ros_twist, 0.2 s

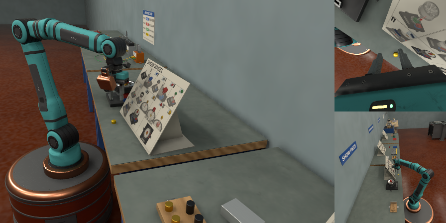R 456 2 108, -1 1 -100, 98 17 0, 44. Base. Camera 1177 -897 535, -41 82 -40, 88 47 4

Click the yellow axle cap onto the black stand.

twist: {linear: {x: 0.063, y: -0.128, z: -0.138}, angular: {x: 0.03, y: 0.00, z: 0.48}}
gripper: {position: 0.044}
cmd_vel: {linear: {x: 0.000, y: 0.000}, angular: {z: 0.00}}
